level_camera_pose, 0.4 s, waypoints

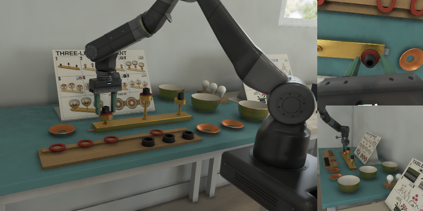R -179 340 1029, 0 100 0, -79 0 -62, 52. Base. Camera 416, 2 29 96, 100 -6 0
R455585507500600500421500438052 B500500500

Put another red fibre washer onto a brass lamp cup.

R458576507500600500421500438052
